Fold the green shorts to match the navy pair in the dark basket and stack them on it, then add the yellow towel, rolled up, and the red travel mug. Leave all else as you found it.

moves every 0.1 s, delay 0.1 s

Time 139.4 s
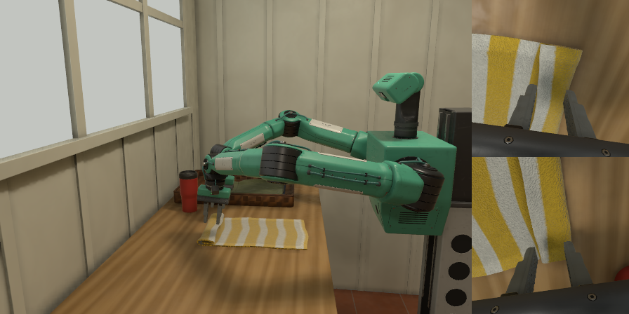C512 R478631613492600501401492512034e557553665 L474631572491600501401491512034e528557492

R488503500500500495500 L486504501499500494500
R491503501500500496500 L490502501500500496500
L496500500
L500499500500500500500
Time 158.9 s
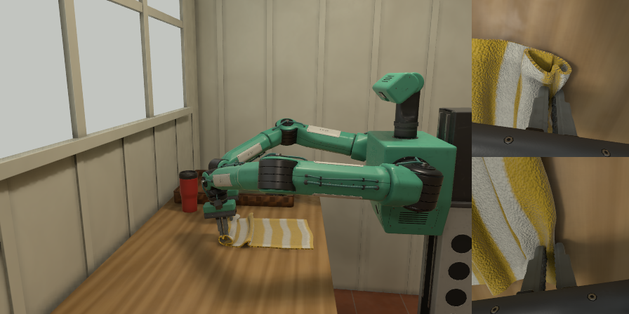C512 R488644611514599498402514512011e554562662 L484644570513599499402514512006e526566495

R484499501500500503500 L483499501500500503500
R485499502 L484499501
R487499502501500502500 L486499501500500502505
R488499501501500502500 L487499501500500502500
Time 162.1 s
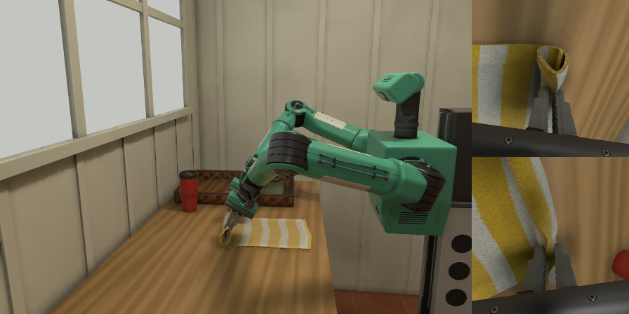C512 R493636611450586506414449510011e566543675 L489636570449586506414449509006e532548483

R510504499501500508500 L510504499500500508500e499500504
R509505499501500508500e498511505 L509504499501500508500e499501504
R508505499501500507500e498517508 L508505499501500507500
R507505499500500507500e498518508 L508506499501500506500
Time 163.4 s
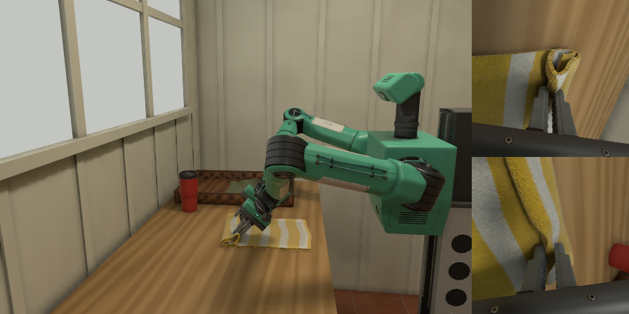C512 R498641610434575508426433509011e565552679 L495641569433574507426433508010e531551485

R498497500 L498496500
L499497500
R505498499500500498500 L505498499500500499500
R513497499499500496500 L513498499500500497500
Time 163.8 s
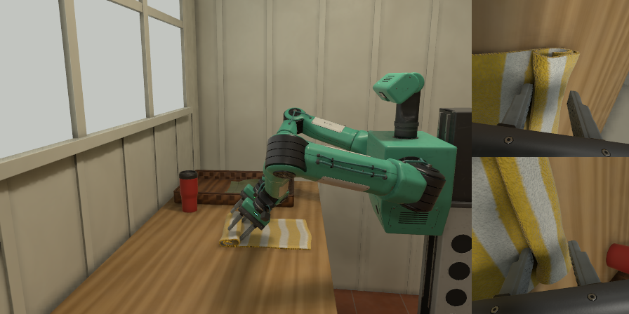C512 R498641610434574508426433509044e565551679 L494640569434574507426433508044e531551485

R518496498499500495500 L518497498500500495500
R520496498499500494500 L520496498500501494500e503493497
R517496499500500493500 L517495498499501493500
R512495499499500493500 L512495499499500492500
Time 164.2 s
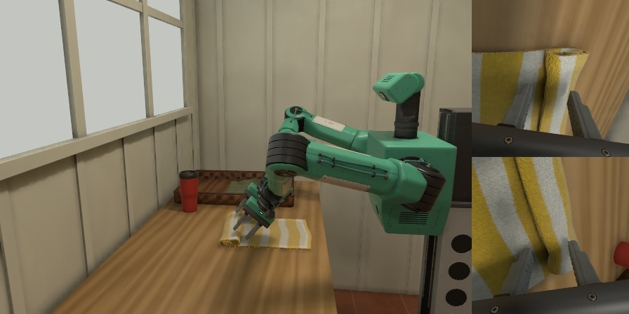C512 R505639609440579507421439509044e567549681 L501639568439579508421439509044e532548483

R507494500499500493500e503491499 L506494500499500492500
R503493500499500492500 L502493500499500492500
R501491499499499490500 L501491500499500491500
R500489499499500490500 L500489500500500490500
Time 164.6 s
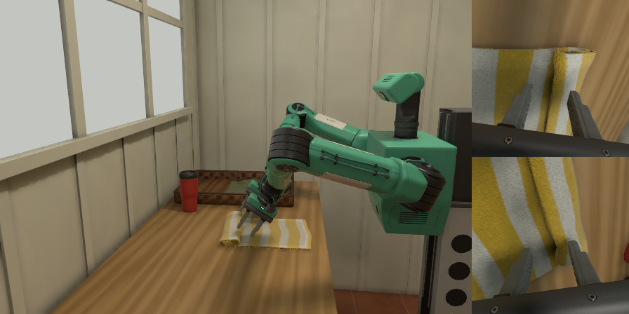C512 R507637609449586506415449510044e569545681 L503637568449586506415449510044e533545482

R499487500499500490500 L499487500500500490500
R499488500499500490500 L499487500499500490500
R498488500499500490500 L498488500499500490500
R498490500499500490500 L498490500499500490500
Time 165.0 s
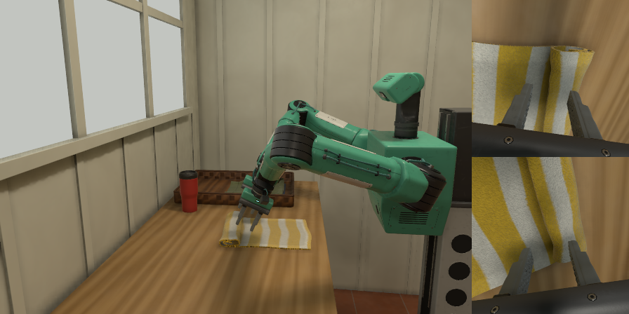C512 R506633609461592504409461511044e570543681 L503633568461592505409461511044e534544480

R498492500499500490500 L498493500499500490500
R498495500499500489500 L498496501499500490500
R497498500499500489500 L497498500499500490500e497505505
R496499500499500490500 L495498500499500490500
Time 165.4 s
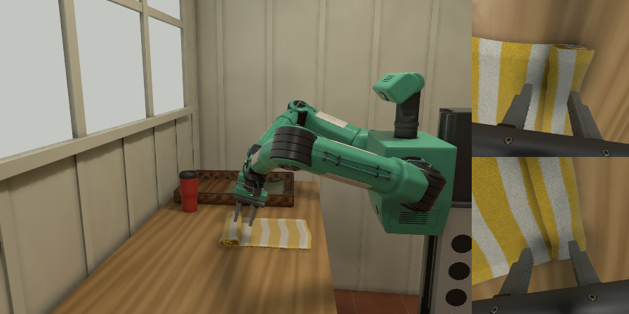C512 R505630609477597502403477512044e568545679 L502630568477597503403477511044e534545480

R495499501499500490500 L494498501499500490500
R494499501499499490500 L494499501499500490500
R493500500499500490500e490507488 L493500500499500490500
R492500500499500490500e489508487 L492500500499500490500
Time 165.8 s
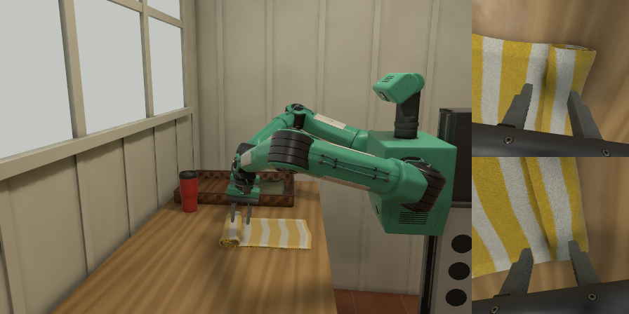C512 R502630610492600500401492511044e565548676 L499630569493600501401492512044e532549483

R491500501500500491500 L491500501499500491500
R490501502500500491500 L491500501499500491500
R490500501499500491500 L491501501499500491500
R490501501499500491500 L490501501499500492500
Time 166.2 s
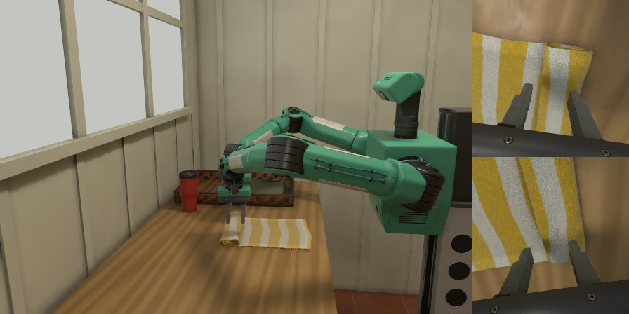C512 R498630610507600499401507511044e560552671 L495630569507600500401507512044e530553487

R490501501499500492500 L490501501499500492500
R490501501500500492500 L490501501499500492500
R490501501500500492500 L491502501499500492500
R491502501499500493500 L491502501499500493500
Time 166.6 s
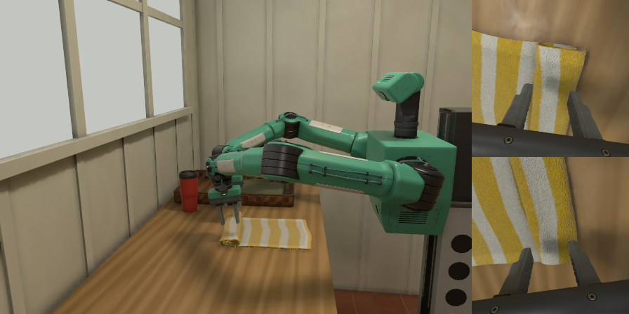C512 R493631611519598498403519511044e556557665 L490631570520598498403520512044e528558493

R493501500499500495500 L493501501499500495500
R498500500
R501499500
hold
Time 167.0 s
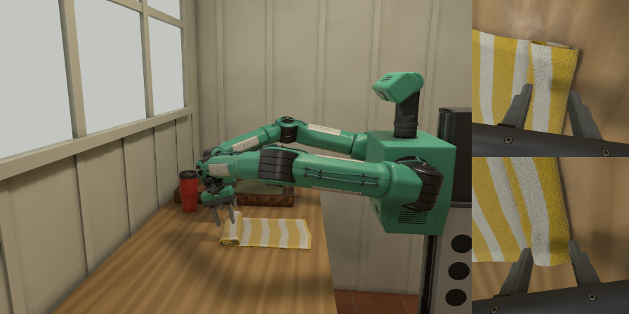C512 R490632611525597496404526511044e554559662 L488632570526597497404526511044e527560496

hold
hold
R500504500500500499500 L499503500500500499500
R499508500 L499507500e499506506
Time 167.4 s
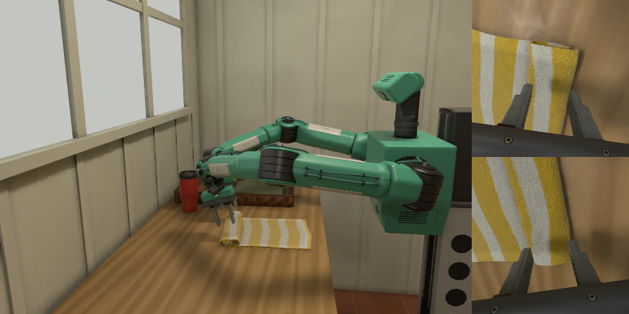C512 R490632611525597497404525511044e554560661 L488632570526597497404526511044e527561496

R498511500500500498500 L498511500500500499500e498508508
R498512500 L498512499500500499500e498509507
R499514500500500498500 L499514499500500498500
R500515500 L500514500500500498500
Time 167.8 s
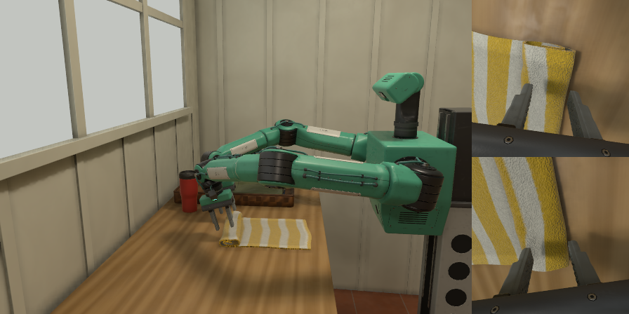C512 R489636611528596496405528511044e553563660 L487636570527596497405528512044e527562498

R501514500501500499500 L501514500
R502514500 L502513500
R502512500500500500500 L502511500
R502509500 L502509500
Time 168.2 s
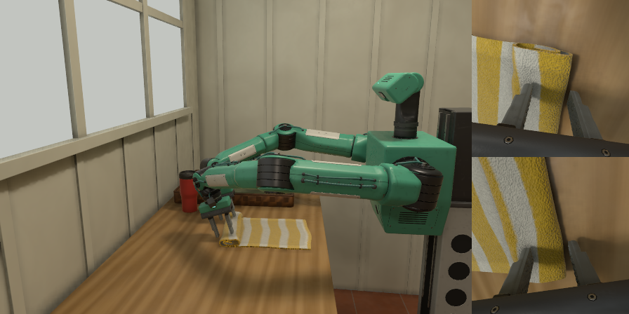C512 R489643611529596497405529511044e552567658 L487643570529596497405529511044e526567499

R502505500 L502505500
hold
hold
hold
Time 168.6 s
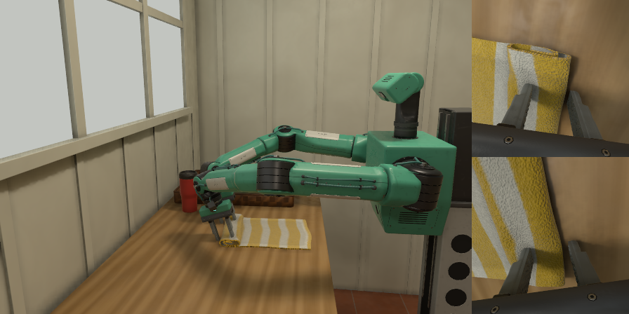C512 R489645611529596497405529511044e552568658 L487645570529596497405529511044e526568499

R501499500500500500495 L501500500500500500495
hold
R501499500500500500495
L501499500500500500495
R501500500500500500495
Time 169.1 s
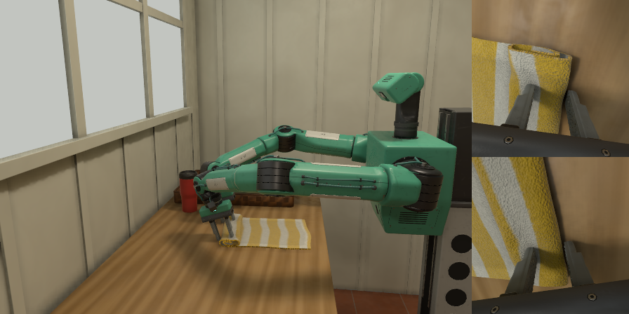C512 R489645611530595497405530511035e552568658 L487645570529596497405530511034e526568499

L501499500500500500495
R501500500500500501495
R501499500 L501500499500500501495
R501499500500500500495
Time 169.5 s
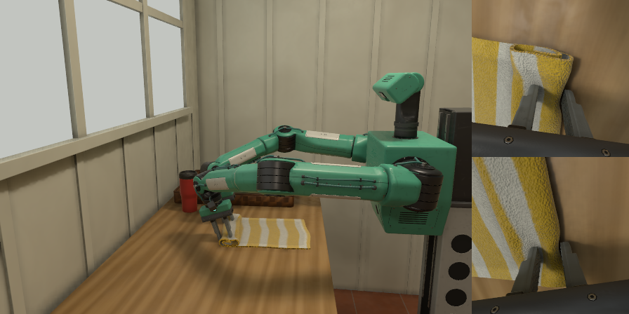C512 R489645611529596497405529511026e552568658 L487645570530595497405530511025e526568499

L501500500500500500495
R501500500500500500495 L501500500
L501501500500500500495
R501500501500500500495
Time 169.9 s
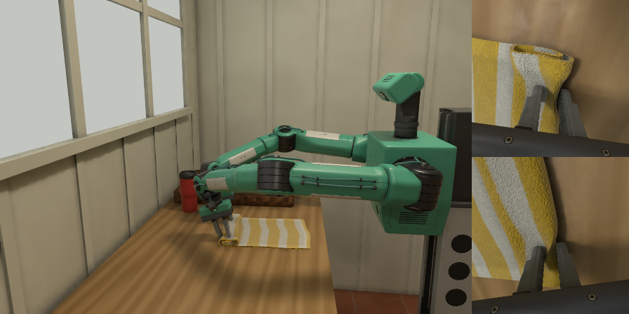C512 R489645611530595497405530511017e552568658 L487645570529596497405529511017e526568499

L502501500500500500495
R501501500500500500496
L502501500500500500496
R502501500500500501497
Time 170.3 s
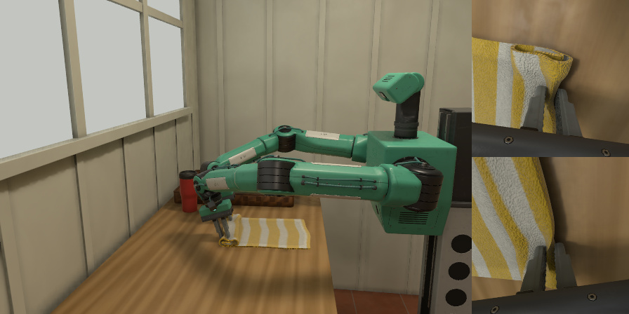C512 R489645611530595496405530511012e552569658 L487645570529596497405529511011e526568499

L501501499500500500497
hold
L502502500499500500497
R501500501501500500497
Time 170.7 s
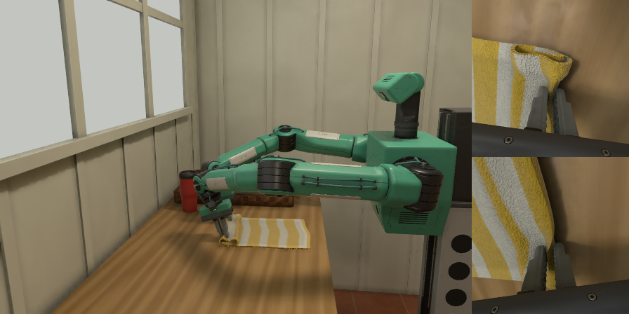C512 R489645611529596496405529511011e552568659 L487645570529596497405529511006e526568499

hold
hold
R501501500500500500500
R501501500500500500497
hold
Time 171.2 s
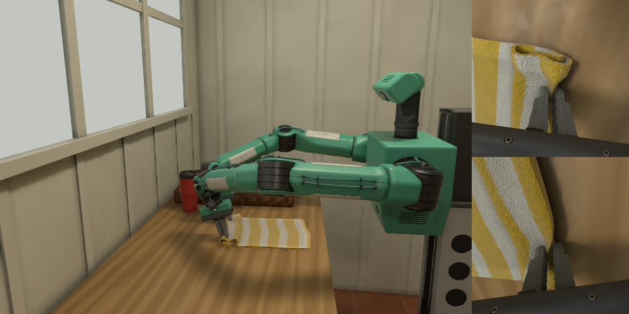C512 R489645611529596497405529511008e552568658 L487645570529596497405529511006e526568499

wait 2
R501499501500500503500 L501500500500500503500
R501497501501500506500 L502498500501500506500e501491496
R502495501501500508500 L503496499501500507500
R502494501501500508500e505487508 L503494499501500508500
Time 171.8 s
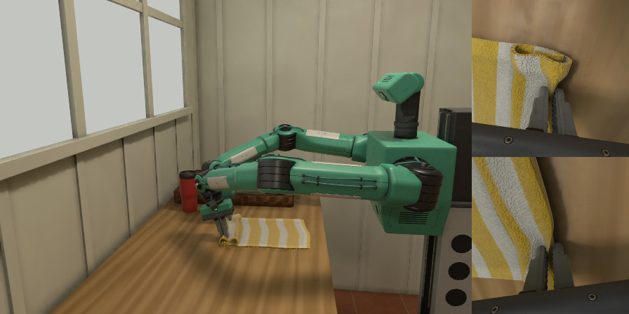C512 R489644611526597497404526511008e552567660 L487644570525597497404526512005e526566498

R502493501501500509500e505488509 L502493499501499509500
R503492500501500509500e506488510 L503493500501500509500
R504492500501500510500 L504492499501500509500
R505492500501500510500 L505492499501500510500
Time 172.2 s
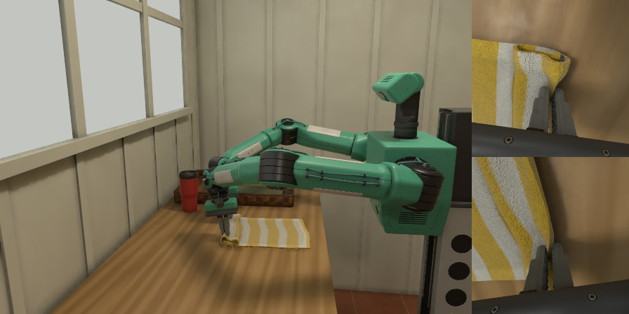C512 R490642611512599499401512512007e556559666 L488642570512599499401512512005e528559492

R506492500501500511500 L506492500501500511500
R505491500501500511500 L506492500501500511500
R506491499501500512500 L507492499501500512500
R507492499501500512500 L508492498501500512500
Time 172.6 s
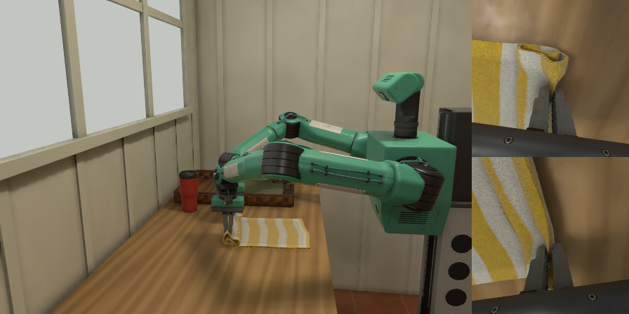C512 R492638611496600501401496511007e560553671 L490638570496600501401496512005e530554487

R510492499501500512500 L510492499501500512500
R512491500501500512500 L513492499501500512500
R515492499501500512497 L515493498501500512500e506485495
R516494499501500512500 L515493498502500512500e506485496
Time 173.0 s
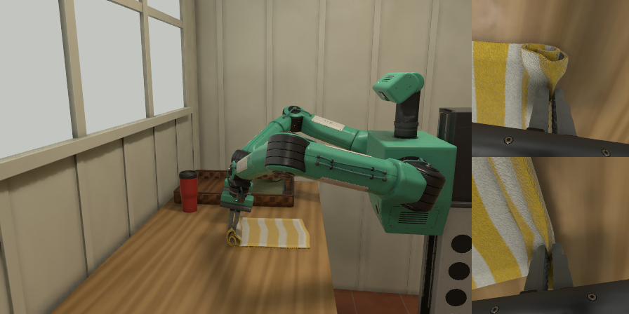C512 R496635611478598503403478511006e565546676 L494636569478597503403478511005e532547483

R515496499501500512505 L515496498501500511500
R515499499501500512500 L515498498501500511500
R514501498502501512500e505491501 L514501498501500512500
R514502499502501512500e503493499 L514503499501500512500
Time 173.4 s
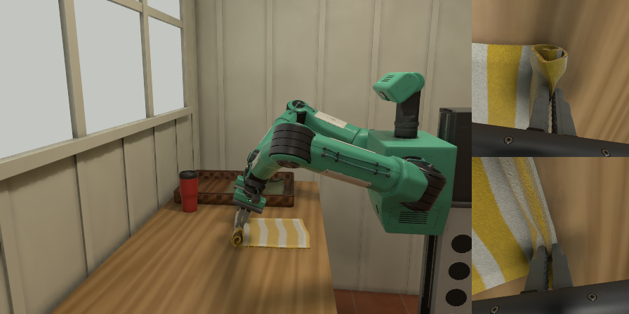C512 R502634610462592504408461511006e568542678 L500634568462592505408461511005e534542482

R514503498501500511500e501497499 L514504498501500511500
R513505499501500510500 L513504498501500510500
R512505500501500510500 L511506499500500509500
R511506499501500510500 L510507498500499509500
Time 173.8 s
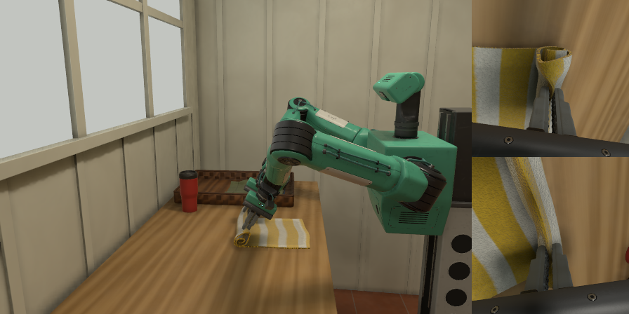C512 R508636609448585506416447510006e569541678 L505636568448585507416447510005e534542484

R510507499501500509500 L510507498500499509500e496504509
R509508499501500508500 L509508498501500509500e496505509
R508508500501500508500 L508508499501500508500
R507508499501500507500 L507508499501500506500
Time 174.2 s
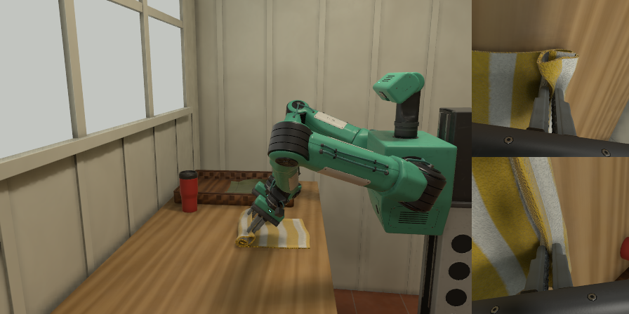C512 R511639609437578507423437509006e567545679 L508640567437577508423437509005e532544487

R505505499 L504504499500500504500
L502501499
R501499500
hold
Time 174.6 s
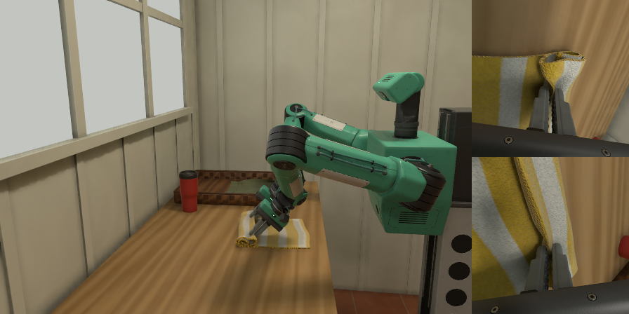C512 R513641609434575508426433509006e566547678 L510641567433574508426433508005e532546488

R500499500500500501540 L500499500500500500540
R499497500500500501540 L499498500500500500540
R498496501500500500534 L498496500500500500537
hold
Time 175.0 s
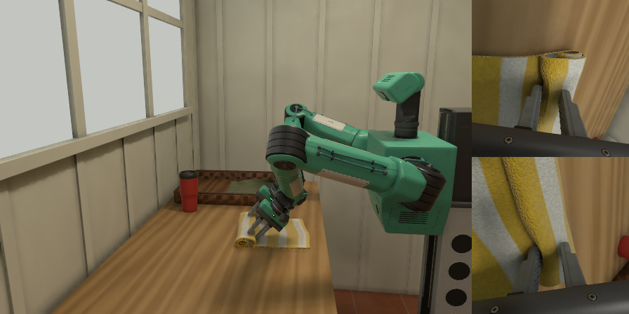C512 R512641609433574508426433508045e567547679 L509641567434574508426433509043e532545488

R501498499 L502499500
R509498498500500498500e501495498 L508499499500500498500
R516498498499500495500e503493499 L516498499499500495500
R520497498499500494500 L520496498499500494500
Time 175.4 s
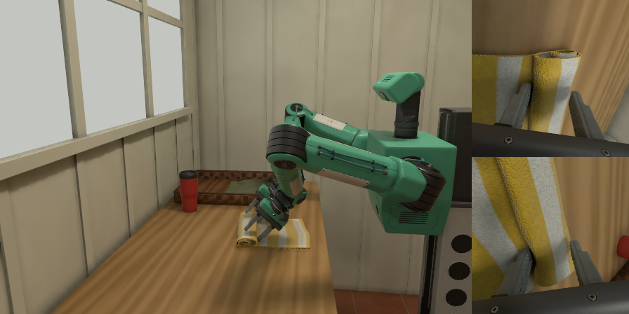C512 R514640608435576508425435509048e568545679 L511640567435576508425435509048e532545488

R518495498499500494500 L519495499499500494500
R514496498500500493500 L514495498499500493500
R509495499500500493500 L509495499499500492500
R505493499499500492500 L504494499500500492500
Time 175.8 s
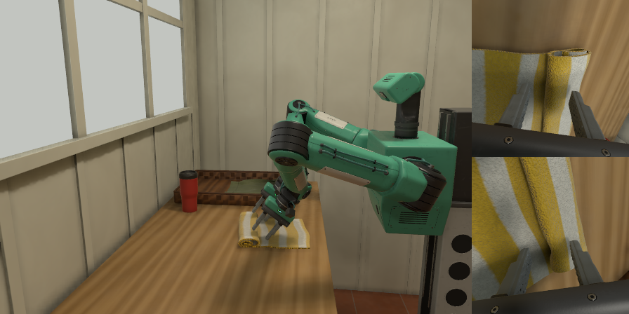C512 R520639608442581507420441509048e569543679 L517639566442581506420441510048e533543487

R502491499499500491500 L502492500500500491500
R500489500499500490500 L500489501499500491500e505491494
R499488500499500490500 L499487501499500490500e505490495
R499487500499500490500 L499486500499500490500
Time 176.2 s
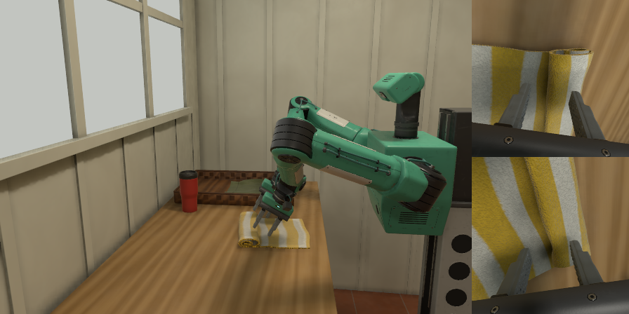C512 R521635608454589505412454510048e572538680 L518635566454589505412454511048e536539483

R499487500499500490500 L498487500499500490500
R499488500499500490500e503495499 L498489500499500490500
R498490500499500490500 L498490500499500490500
R497493500499500490500 L498493500499500490500
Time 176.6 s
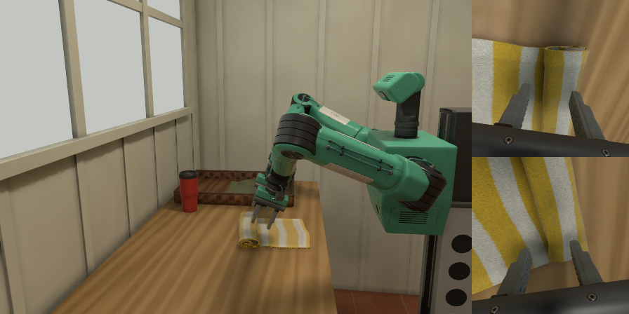C512 R520631608466594504407466511048e573535680 L517631567467594504406467511048e537537481

R497496500499500490500 L497496500499500490500
R496499500499500489500 L496499500499500490500
R495500500499500489500 L495500501499500490500
R494499501499500490500 L494499501499499490500
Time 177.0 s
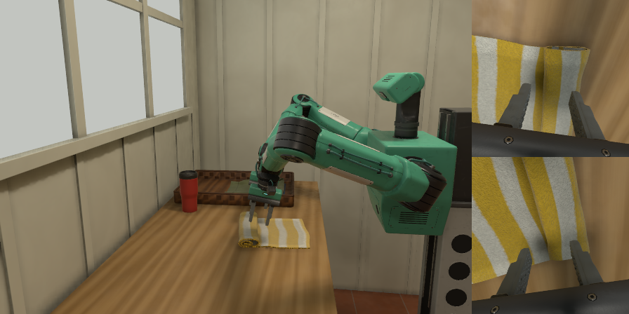C512 R518629608483599502402483512048e571538680 L515629567483599502402483512048e536541479

R493499501499500490500 L493499501499500490500
R492500501499500490500 L492499501499500490500
R491500501499500491500 L491500501499500490500
R490501501500500491500 L490501500499500491500e494510508
